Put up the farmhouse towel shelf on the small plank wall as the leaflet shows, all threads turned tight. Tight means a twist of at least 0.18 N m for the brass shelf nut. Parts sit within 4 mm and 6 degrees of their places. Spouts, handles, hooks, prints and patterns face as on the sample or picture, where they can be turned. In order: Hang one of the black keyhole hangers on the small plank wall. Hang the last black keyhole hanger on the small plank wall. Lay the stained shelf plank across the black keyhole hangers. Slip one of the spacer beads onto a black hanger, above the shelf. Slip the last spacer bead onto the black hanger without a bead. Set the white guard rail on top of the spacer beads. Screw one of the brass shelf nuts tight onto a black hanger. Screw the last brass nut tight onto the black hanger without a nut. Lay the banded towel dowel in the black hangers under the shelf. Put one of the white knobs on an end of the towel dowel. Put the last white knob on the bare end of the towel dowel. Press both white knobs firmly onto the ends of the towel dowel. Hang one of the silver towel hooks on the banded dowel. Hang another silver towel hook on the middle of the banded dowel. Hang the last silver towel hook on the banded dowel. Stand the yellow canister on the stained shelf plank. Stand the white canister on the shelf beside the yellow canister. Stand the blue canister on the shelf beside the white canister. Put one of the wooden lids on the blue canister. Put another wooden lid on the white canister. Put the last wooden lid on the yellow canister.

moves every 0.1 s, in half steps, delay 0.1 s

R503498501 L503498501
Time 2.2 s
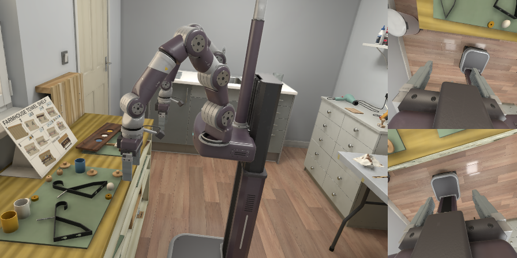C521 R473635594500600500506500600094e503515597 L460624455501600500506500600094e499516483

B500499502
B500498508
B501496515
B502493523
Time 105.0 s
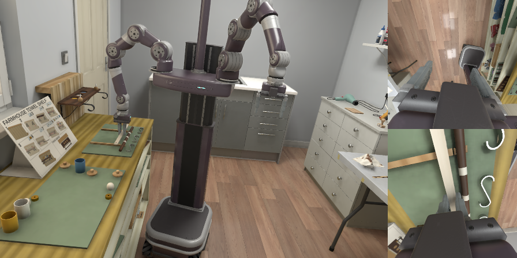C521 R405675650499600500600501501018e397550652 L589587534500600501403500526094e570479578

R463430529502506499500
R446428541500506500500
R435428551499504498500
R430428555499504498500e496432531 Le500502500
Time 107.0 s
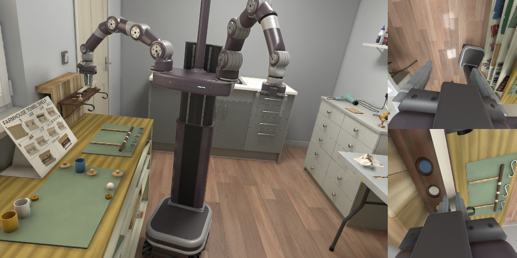C521 R342615691500600500600500500018e393516670 L589587534500600501403500526094e570479578

hold
hold
hold
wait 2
R504498499
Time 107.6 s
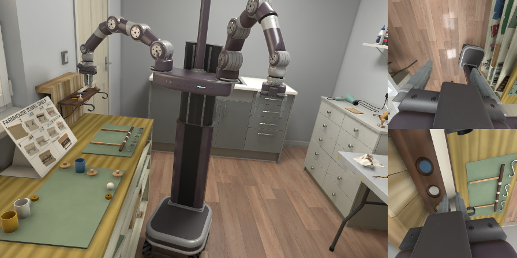C521 R342615691499600500600501500018e393516670 L589587534500600501403500526094e570479578

hold
hold
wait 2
R500500500
R500502500498500501500
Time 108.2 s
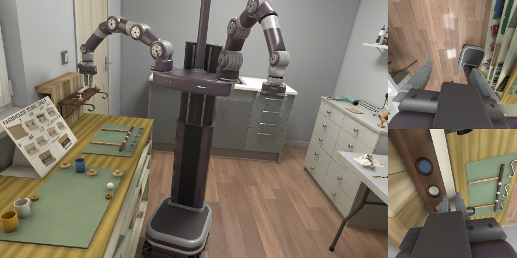C521 R342615691499600500600501500018e393516670 L589587534500600501403500526094e570479578

R500504500
R500504500498500501500
R500506500
R502506499
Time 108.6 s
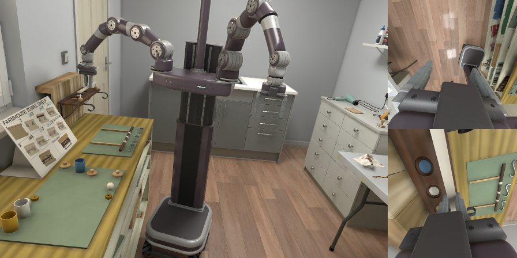C521 R342617691499600499600501500018e393518670 L589587534500600501403500526094e570479578

R502506499498498501500
R502504499
R502504499500500500500
R501504497
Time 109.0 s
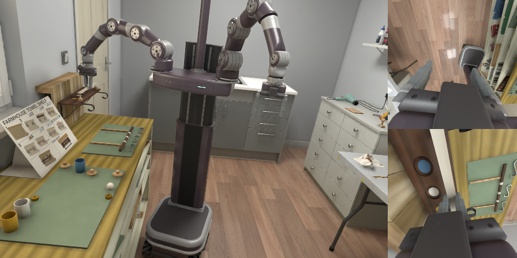C521 R342618691499600498600501501018e393519671 L589587534500600501403500526094e570479578

R501504497
R501502497
R502502499
R502504499
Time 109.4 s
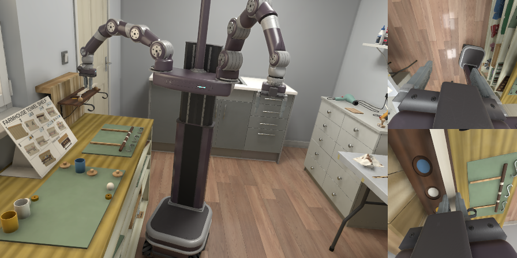C521 R342620691499600498600501501018e392520670 L589587534500600501403500526094e570479578

R503506501503500501500
R503508501
R502508499502500499500
R502508499
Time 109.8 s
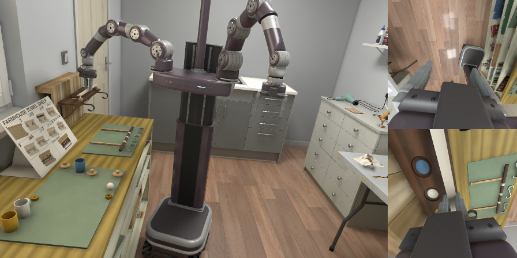C521 R342622691499600499600501501018e392521670 L589587534500600501403500526094e570479578

R502508499
R502506499
R502506499
R502504499
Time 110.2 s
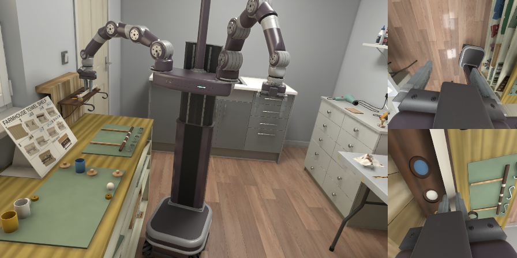C521 R342624691499600499600501501018e392523670 L589587534500600501403500526094e570479578

R502502499
hold
hold
R502500499500500500522
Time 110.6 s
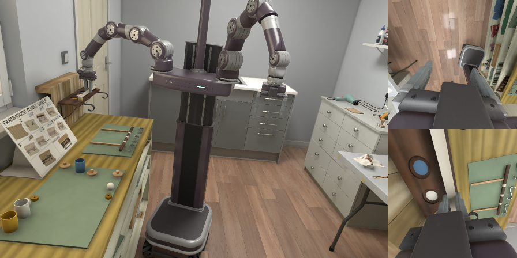C521 R342624691499600500600501501018e391523670 L589587534500600501403500526094e570479578

hold
hold
hold
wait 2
R502492499
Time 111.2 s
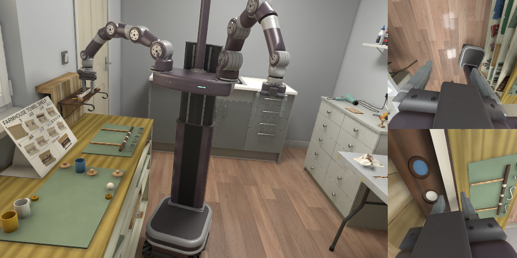C521 R342625691499600500600501501040e391524670 L589587534500600501403500526094e570479578

R502482499
R506470492500498500500
R513462477500492500500
R529466453500482500500
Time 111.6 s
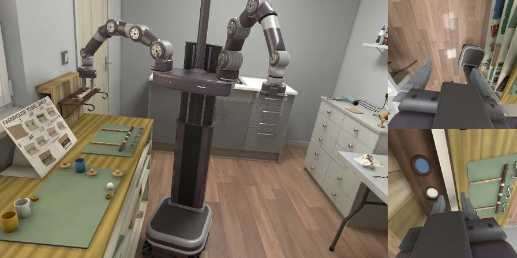C521 R342620690499600500600501502040e392520670 L589587534500600501403500526094e570479578

R546476424500472500500
R555486406500464500500
R559492398499458498500
R560494394499456498500
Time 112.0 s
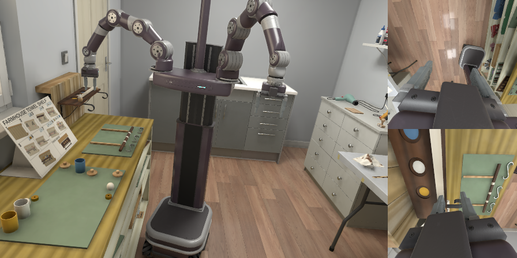C521 R352616673499600500597501525040e395508662 L589587534500600501403500526094e570479578

R560498394499454498500
R560502396499452498500
R561506398499450498500
R560510396497446499500
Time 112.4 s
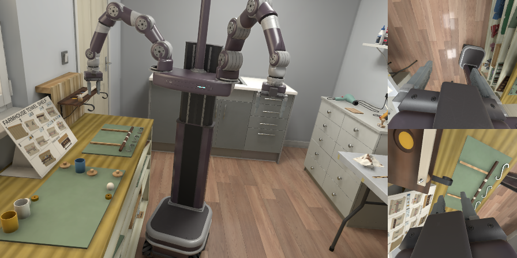C521 R365616650499600501582500557040e399499648 L589587534500600501403500526094e570479578

R558516396497446499500
R557522399498444501500
R557528399500444500500
R558534401499442498500
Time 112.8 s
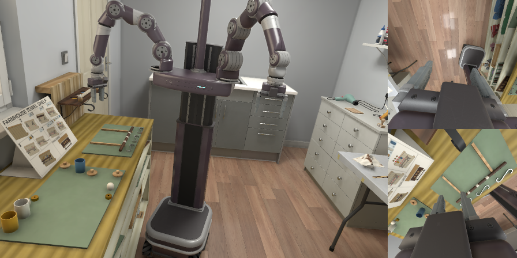C521 R377621628499600500553500585040e401498633 L589587534500600501403500526094e570479578

R556540401497440499500
R556544401497440499500
R556544401497438499500
R554544402498438501500
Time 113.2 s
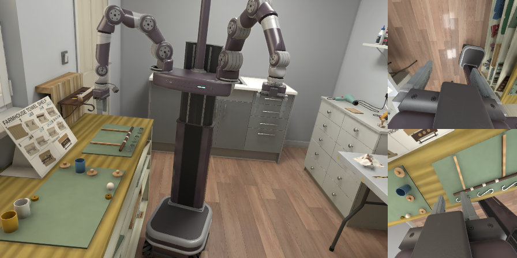C521 R390630606500600500511500599040e403504615 L589587534500600501403500526094e570479578

R554546402500438500500
R555546404500438500500
R558546403498440501500
R556546403497442499500
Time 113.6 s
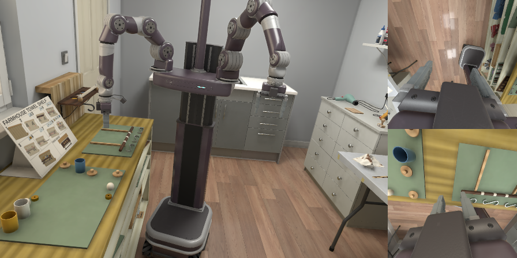C521 R401640585499600501465499594040e410513596 L589587534500600501403500526094e570479578

R556548403497442499500
R556548403498444501500
R556546403498446501500
R556546403497448499500
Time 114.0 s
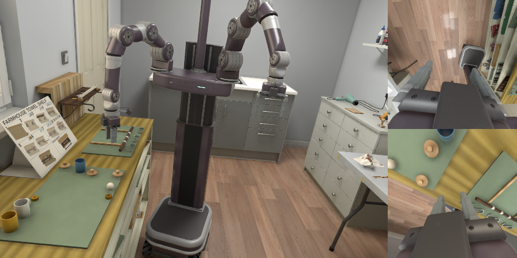C521 R413650563499600500429499571040e421524580 L590587534500600501403500526094e570479578

R555546404497450499500
R552542409497454499500
R545536420497462499500
R534528438497472499500
